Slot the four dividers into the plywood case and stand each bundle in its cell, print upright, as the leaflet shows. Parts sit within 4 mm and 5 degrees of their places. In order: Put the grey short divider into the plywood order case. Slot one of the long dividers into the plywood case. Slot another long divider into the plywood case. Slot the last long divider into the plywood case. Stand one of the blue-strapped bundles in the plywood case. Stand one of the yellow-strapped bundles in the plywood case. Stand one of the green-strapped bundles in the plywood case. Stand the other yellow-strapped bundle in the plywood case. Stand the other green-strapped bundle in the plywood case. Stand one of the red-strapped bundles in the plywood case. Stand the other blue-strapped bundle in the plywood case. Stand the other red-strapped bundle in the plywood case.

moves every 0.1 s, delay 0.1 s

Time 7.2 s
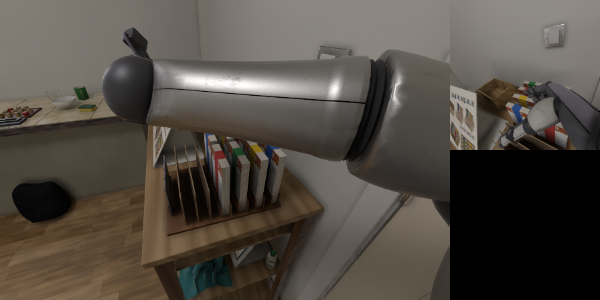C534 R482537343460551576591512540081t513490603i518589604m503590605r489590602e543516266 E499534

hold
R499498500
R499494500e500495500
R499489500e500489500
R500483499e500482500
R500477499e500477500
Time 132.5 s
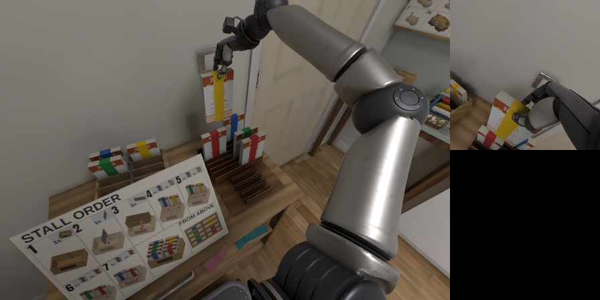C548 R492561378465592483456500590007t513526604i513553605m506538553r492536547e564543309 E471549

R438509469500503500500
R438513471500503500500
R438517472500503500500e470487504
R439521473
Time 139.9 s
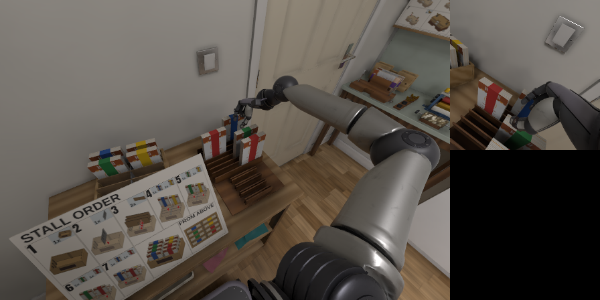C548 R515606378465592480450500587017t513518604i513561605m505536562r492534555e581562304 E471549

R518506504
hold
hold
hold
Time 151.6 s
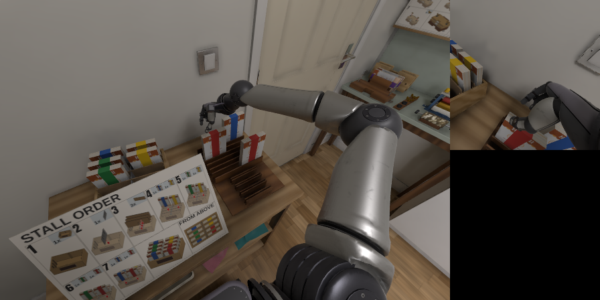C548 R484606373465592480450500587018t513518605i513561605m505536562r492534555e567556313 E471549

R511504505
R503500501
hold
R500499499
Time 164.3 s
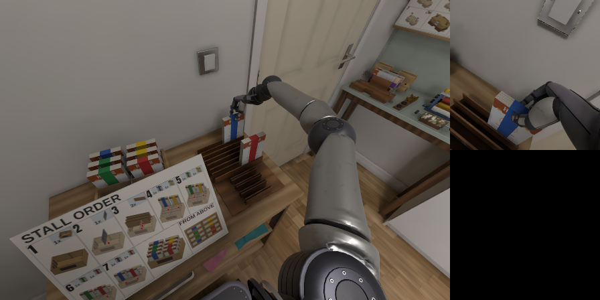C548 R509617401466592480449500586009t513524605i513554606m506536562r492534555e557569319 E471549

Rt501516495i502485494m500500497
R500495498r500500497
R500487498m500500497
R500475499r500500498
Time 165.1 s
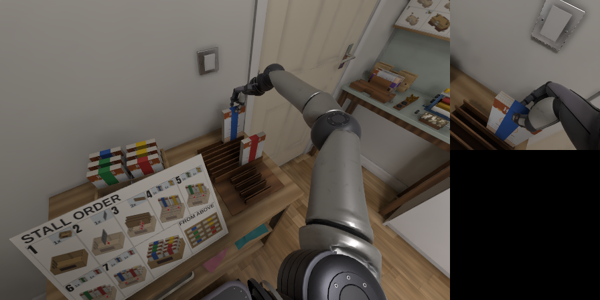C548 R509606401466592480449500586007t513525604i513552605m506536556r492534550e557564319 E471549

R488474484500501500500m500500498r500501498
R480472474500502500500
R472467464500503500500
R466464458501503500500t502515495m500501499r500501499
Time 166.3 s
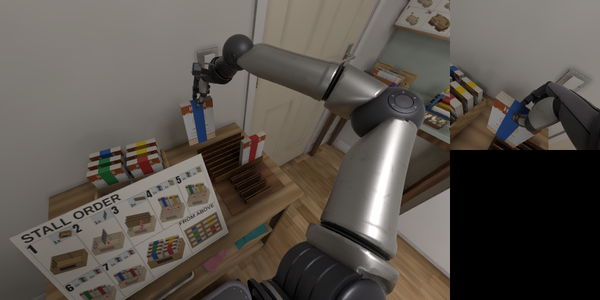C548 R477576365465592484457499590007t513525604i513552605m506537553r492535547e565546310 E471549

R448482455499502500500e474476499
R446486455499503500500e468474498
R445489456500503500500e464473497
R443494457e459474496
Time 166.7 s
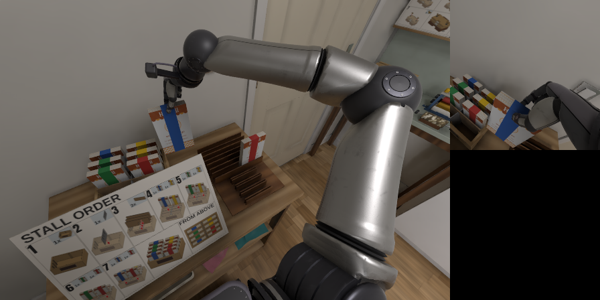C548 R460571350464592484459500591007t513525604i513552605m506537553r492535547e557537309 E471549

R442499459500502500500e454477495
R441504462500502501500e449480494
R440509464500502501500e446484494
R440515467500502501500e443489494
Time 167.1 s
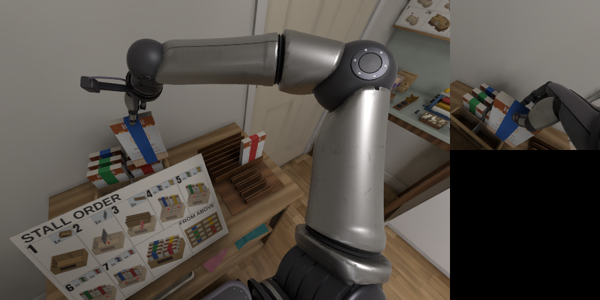C548 R440571337464592485462500592007t513525604i513552605m506537553r492535547e542529307 E471549

R440521469500502500500e441496493
R443525473e442502493
R447527478e446507493
R457525484e455509494
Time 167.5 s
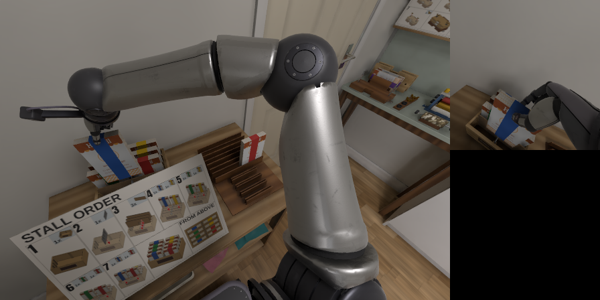C548 R421578328464592485464500593007t513525604i513552605m506537553r492535547e523526305 E471549

R468521489e466509496
R480514493e479507497
Re489504499
hold
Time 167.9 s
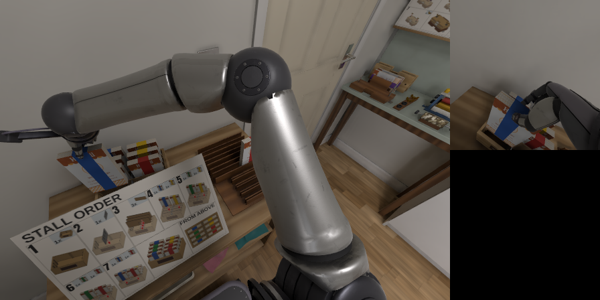C548 R410585324464592485464500593007t513525604i513552605m506537553r492535547e510529303 E471549

hold
hold
hold
R500505499500500501500
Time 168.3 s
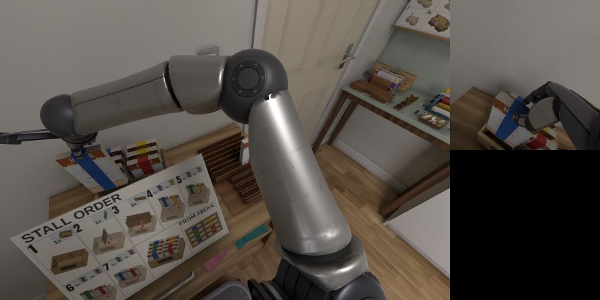C548 R410585324464592486464500593007t513525604i513552605m506537553r492535547e509530303 E471549

R500510500500499501500
R500516501
R500519502
R501521502
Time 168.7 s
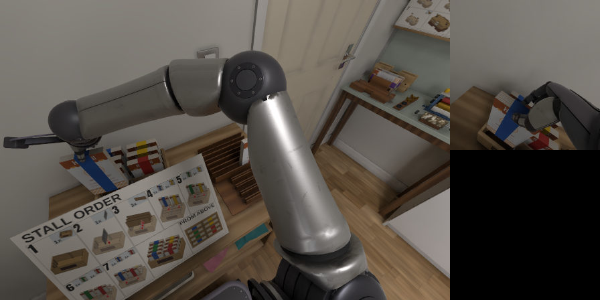C548 R410589324463592485463500593007t513525604i513552605m506537553r492535547e509530304 E471549

R502522501
R502521500
R501518499
R500511499
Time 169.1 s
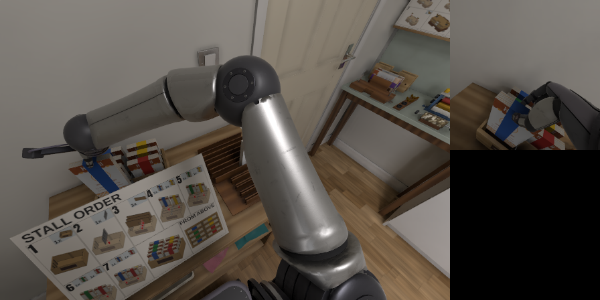C548 R410596325463592485463500593007t513525604i513552605m506537553r492535547e507532304 E471549

hold
hold
hold
R499507498e498505503
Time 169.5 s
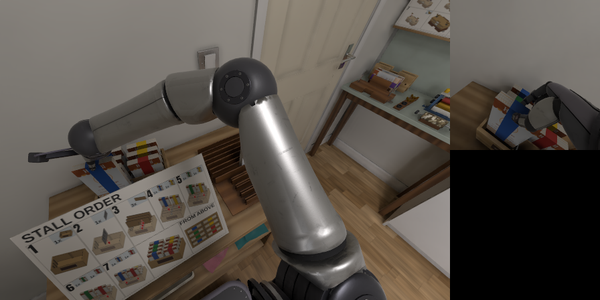C548 R410598325463592485463500593007t513525604i513552605m506537553r492535547e507533305 E471549

R498516497e494508503
R497529496e490512503
R497536496e487513502
R498536497e488514503
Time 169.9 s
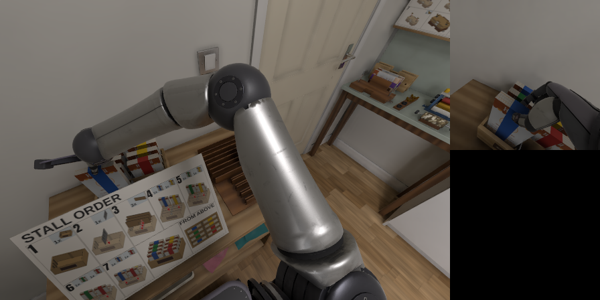C548 R410604324463592485463500593007t513525604i513552605m506537553r492535547e505535305 E471549

R500532498
R501526498
R501519499
R500512499
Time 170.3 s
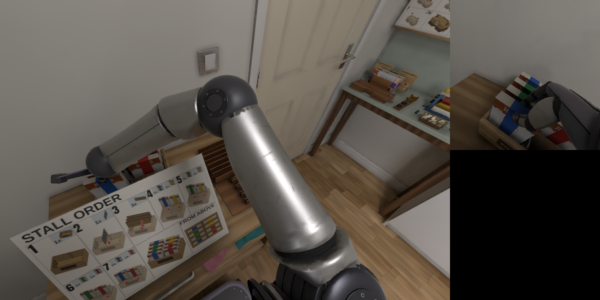C548 R409615324463592485463500593007t513525604i513552605m506537553r492535547e501539306 E471549

R500505499
hold
hold
hold
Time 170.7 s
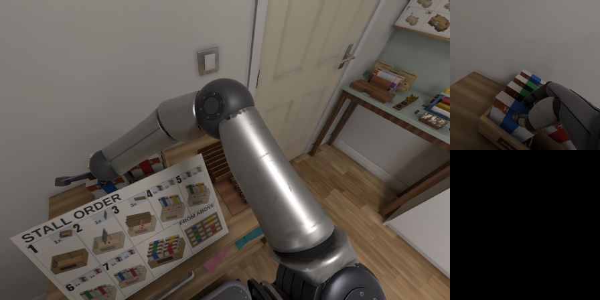C548 R409617324463592485463500593008t513524604i513553605m506537553r492536547e500540307 E471549

Rt502511497i502489497r500501499
Rt501504499i501496499r500501500
Rt500499500i500501500r500499500
Rt500498500i500502500r500499501
Rt500497500i500502500
R500500498
Ri500501500
Rt500501500
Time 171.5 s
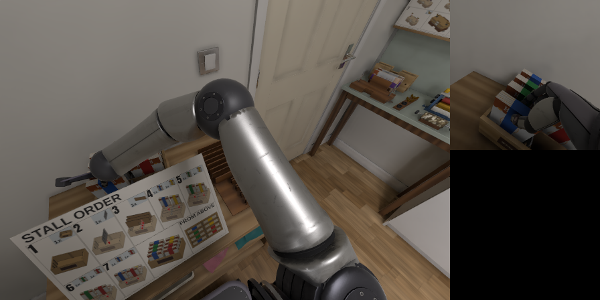C548 R410618324463592485463500593012t513522604i513555605m506537553r492535548e500541307 E471549

R500497499t500501500
R500491499
R500483500
R504479501t500499500i500501500m500499503r500499503
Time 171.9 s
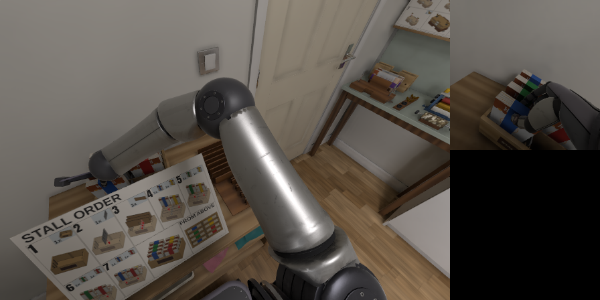C548 R410616324463592485463500593012t513522604i513556605m506537553r492535548e501540306 E471549

R510479503t499496500i499504500m500500505r500499505
R523482507501499499500m499500506
R536485512i500503500m499500505r500500504
R550487518501498498500i500502500m500500504r500500503e547486509
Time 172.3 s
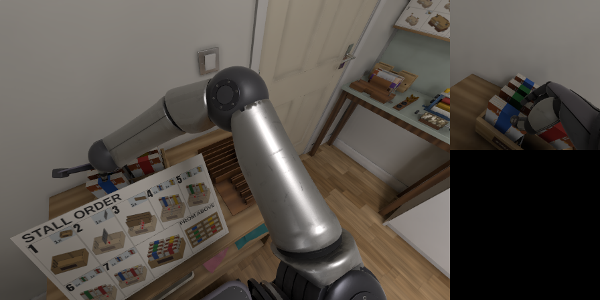C548 R414610325463592485462500593016t513519604i512559605m505537558r492534552e505536306 E471549

R558488520501497498500m500500503e555488510
R562489522501497498500t500499501
R563490522501497498500
R563491522500498498500
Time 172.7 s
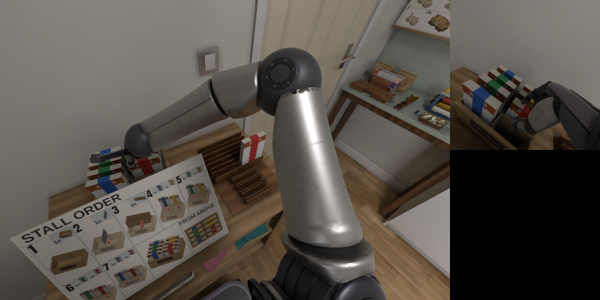C548 R433606333465593486460499591018t513518604i512561605m505537562r492534555e521531309 E471549

R563491521500498497500
R562492521500498498500e561503495
R562493522501498498500e561508494
R562494522501498498500e561514492
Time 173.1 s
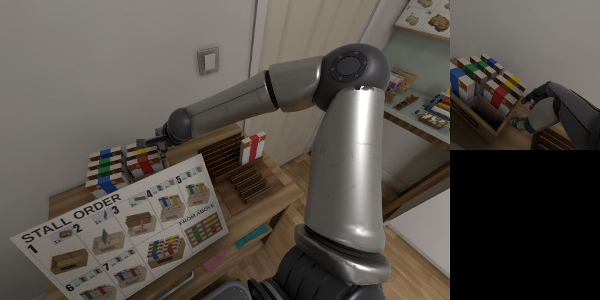C548 R454603341468593485457500590019t513518605i512561605m505537562r492534555e542530309 E471549

R563495523501498498500
R563496522501498498500
R563496523501498498500
R562498522501498498500e553535485
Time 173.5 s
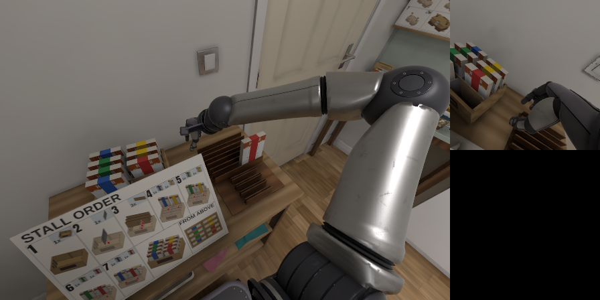C548 R475602349469594486456499590019t513518605i512561605m505537562r492534555e562535305 E471549

R562499523501497497500e549541485
R562502523e546550485
R562503522501497497500e541560485
R561506522e533563486
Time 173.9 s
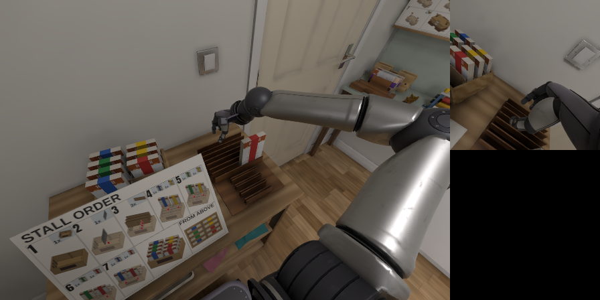C548 R496602357472595486453499588019t513518605i512561605m505537562r492534555e579549300 E471549

R561509523501498498500e525558486
R559512523500498498500e517544486
R554515521
R542514516
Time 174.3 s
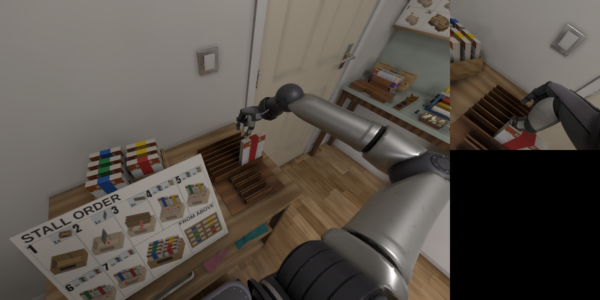C548 R517605365474595486451500587019t513518605i512561605m505537562r492534555e589568296 E471549

R529512511
R516507506
hold
hold
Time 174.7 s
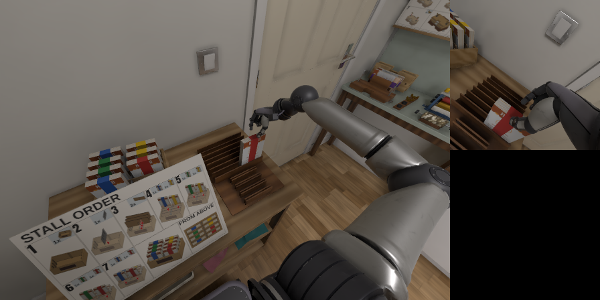C548 R527609369474595485451500587019t513518605i512561605m505537562r492534555e591574293 E471549

hold
R498505501
R498510501
R498516502
R498517501t500506500i500496500
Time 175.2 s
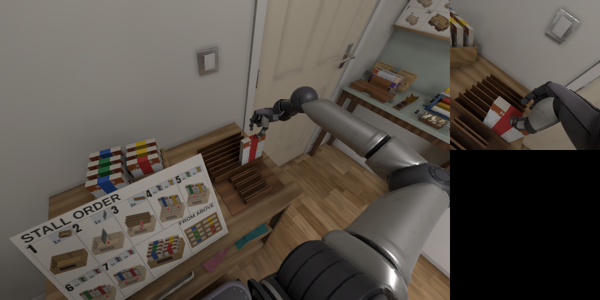C548 R527610369474596485451500587019t513518605i512561605m505537562r492534555e591573294 E471549

R499517500501500500500t500507500i500495500
R499514499i500495500
R499510499t500505500i500495500
Rt500505500i500495500
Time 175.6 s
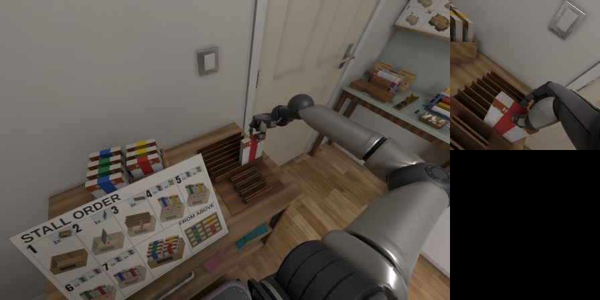C548 R527616370474596486451500587011t513524605i513557605m505537562r492534555e591574293 E471549

Rt500503500i501494500
Rt500506498i501494498
Rt501512496i502489496m500500498r500500498
Rt501517493i502485494m500500497
Rt501516494r500500498
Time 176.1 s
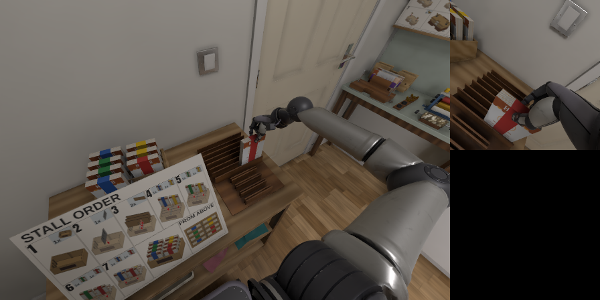C548 R527617370474596486451499587007t513526605i513554605m505537562r492534555e591574294 E471549

R499498499t501516495m500500497r500500498
R499490499r500500498
R499480499m500500497r500500498
R499465500
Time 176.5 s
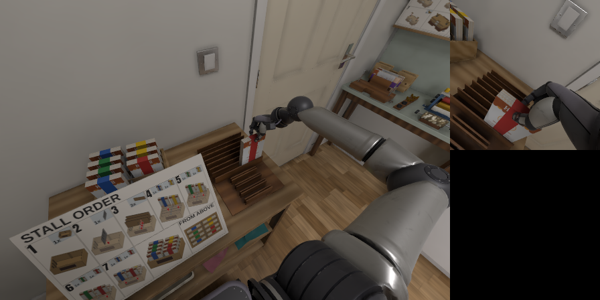C548 R527616370474596486451499587006t512526604i513553605m505537558r492534552e591574293 E471549

R498454499m500500497r500500498
R494448497500501500500
R487448493500502500500
R474450487500503499500m500501498r500501498
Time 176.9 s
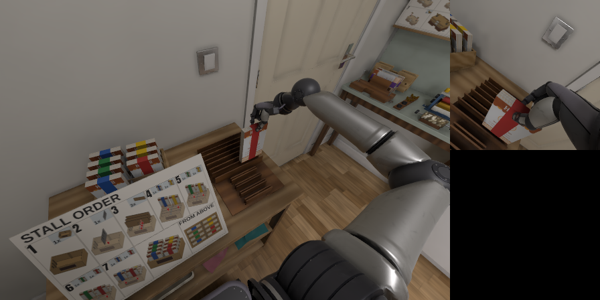C548 R526602369474596486451499587006t512526604i513553605m505537554r492534549e590572294 E471549

R461452482500504499500e491475509
R449458477499505500500
R441465475499505500500
R437474474500504500500t502516495r499501499
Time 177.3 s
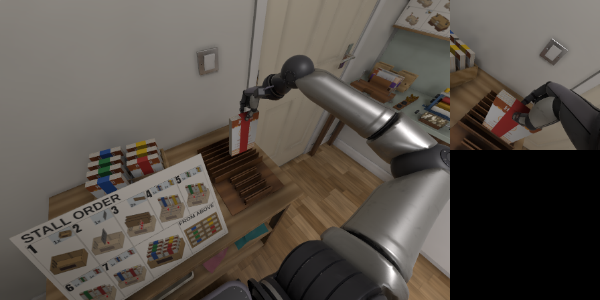C548 R513586364474596487455500590007t512526604i513553605m505538553r492535548e588564297 E471549

R434480473500503500500
R433486472500503501500
R432491472500503501500
R432495473500503501500e458462514
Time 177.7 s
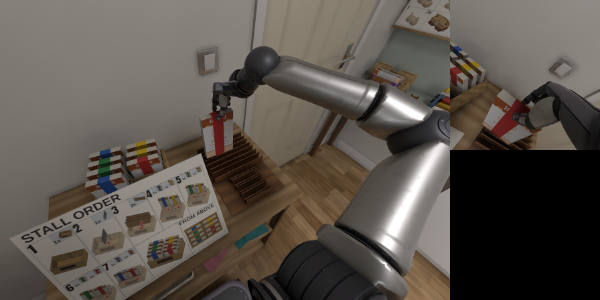C548 R491580355474596488459500591007t513526604i513553605m505538553r491536547e579550301 E471549

R431499474e452465514
R431502474500502500500e447465511
R431505474e442466507
R431507474500502500500e439471505
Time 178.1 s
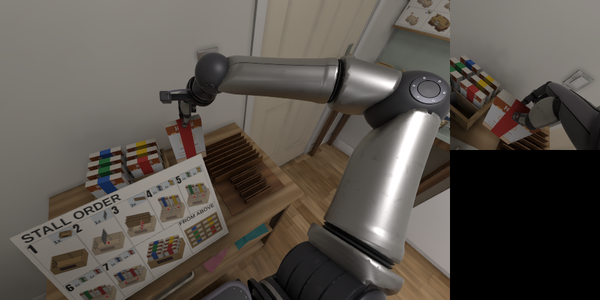C548 R469580346474596489462500592007t513526604i513553605m505538553r491536547e564537305 E471549

R432508475
R436510476
R442510479
R454509483500500501500
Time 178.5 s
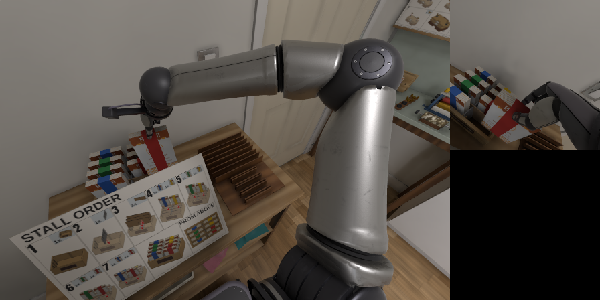C548 R447583338474596489463501593007t513526604i513553605m505538553r491536547e543528307 E471549

R467506487
R482503492
Re493502502
hold
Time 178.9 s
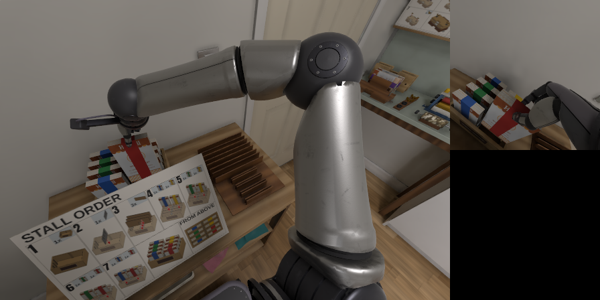C548 R436585334473596489463501593007t513526604i513553605m505538553r491536547e530526306 E471549

hold
hold
hold
R500505499
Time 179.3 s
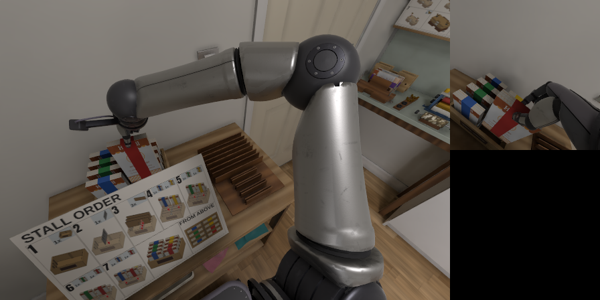C548 R436585334473596489463500593007t513526604i513553605m505538553r491536547e530527307 E471549

R500511499501501501500
R499517500
R497519500
R497521500
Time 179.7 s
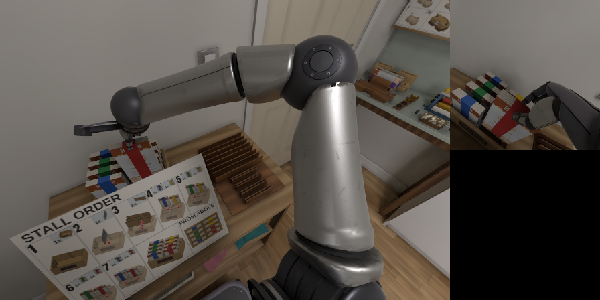C548 R436589334472595490464499593007t513526604i513553605m505538553r491536547e529527307 E471549

R497522499
R498520499
R499517499
R499511499
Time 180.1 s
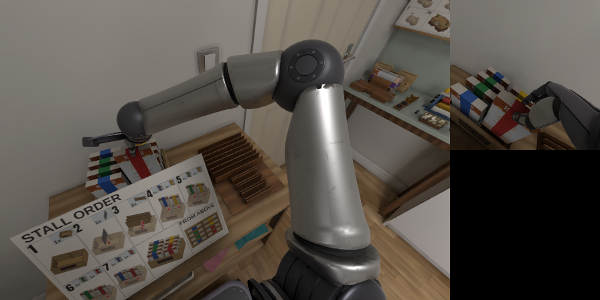C548 R435596335472595490464499593007t513526604i513553605m505538553r491536547e527529308 E471549

hold
hold
hold
hold
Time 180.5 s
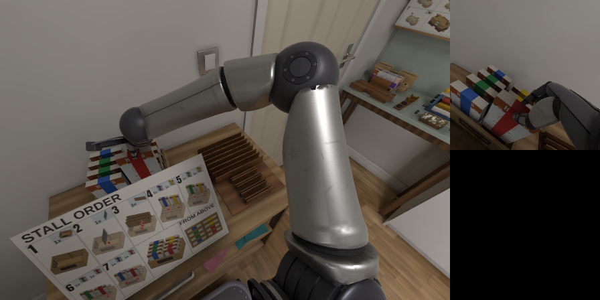C548 R435599335472595490464499593007t513526604i513553605m505538553r491536547e526529308 E471549

R502507499e501504503
R503516498e499506505
R504528498e496510507
R503535498e492512508
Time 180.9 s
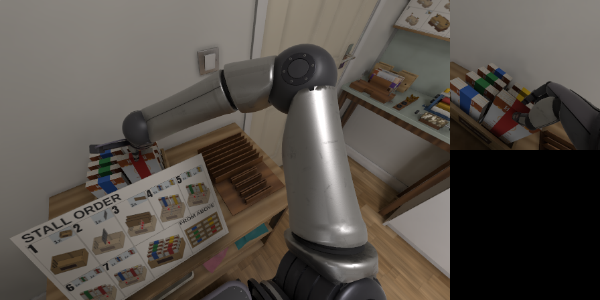C548 R436602335472595490464499593007t513526604i513553605m505538553r491536547e526530309 E471549

R502536498e491514508
R501533498e491514508
R500526498
R500519498
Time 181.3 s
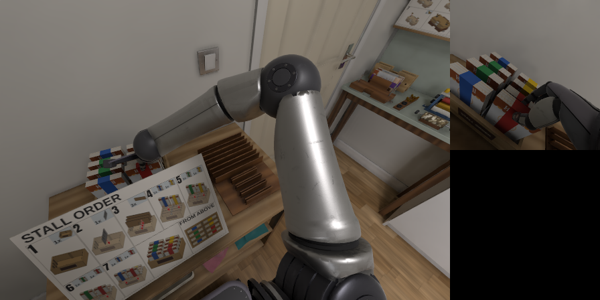C548 R436614334472595490464499593007t513526604i513553605m505538553r491536547e523534311 E471549

R500511498
hold
hold
hold
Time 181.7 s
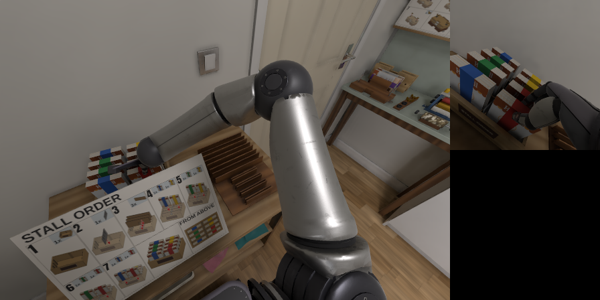C548 R436617334472595490464499593007t513526604i513553605m505538553r491536547e522537313 E471549

hold
Rt502512496i502489497
R500501499t501504499i501496499
Rt500499500i500501500
Rt500498500i500502500
Rt500497500i500503500
Rt500497500i500503500
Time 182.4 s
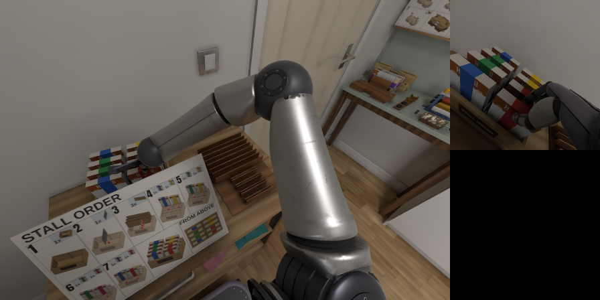C548 R436618334472595490464499593010t513524605i513556605m505538553r491536547e522537313 E471549

hold
Rt500498500
R500498499t500498500i500499500m500499504r500499504
R500491499i500499500m500500505
R500482499t500496500i500503500m500500505r500499504
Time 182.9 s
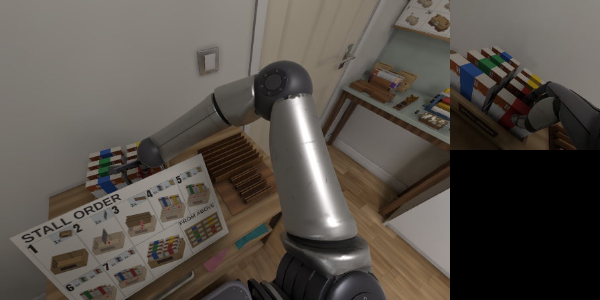C548 R436618334472595490464499593014t513521605i513558605m505538554r491536548e522537313 E471549

R502468499t500488500i500512500m500500503r501499504
R506457499t500488500i500512500m500500503r501499504
R510447500m500499504e524479487
R514443500r500500502e529481487
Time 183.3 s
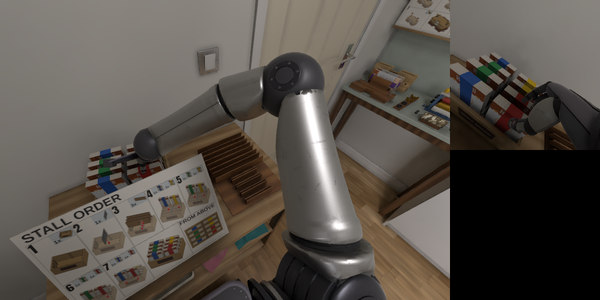C548 R437609334472595490464499593028t513512605i513567605m505537559r492534553e525532310 E471549

R515443500e530484488
R515447499e527487489
R511457499e521491492
R508469500e514494494
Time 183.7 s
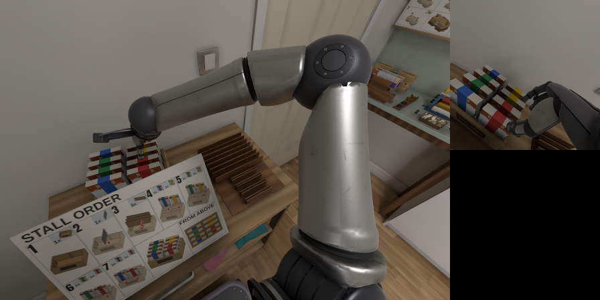C548 R442591335472595490464499593032t513508605i513570605m505536562r492534555e534527306 E471549

R504482500e507497497
Re503499498
hold
hold
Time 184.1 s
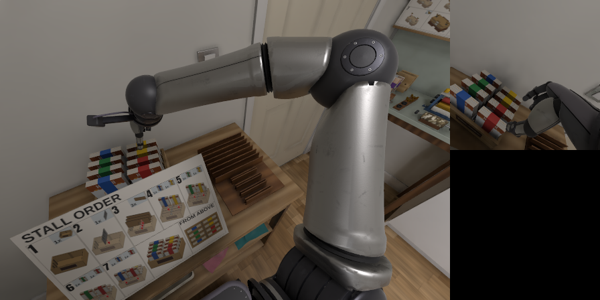C548 R444583335472595490464499593032t513508605i513570605m505536562r492534555e538525305 E471549

hold
hold
hold
hold
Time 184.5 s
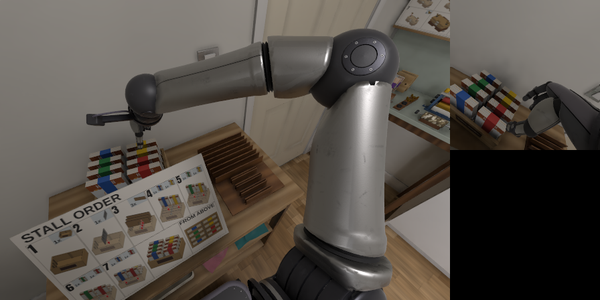C548 R444583335472595490464499593032t513508605i513570605m505536562r492534555e538525305 E471549

hold
hold
hold
hold
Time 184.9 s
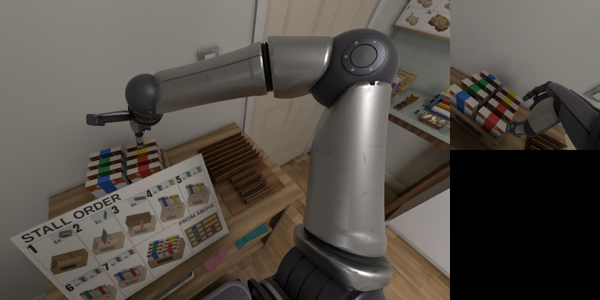C548 R444583335472595490464499593032t513508605i513570605m505536562r492534555e538525305 E471549

done
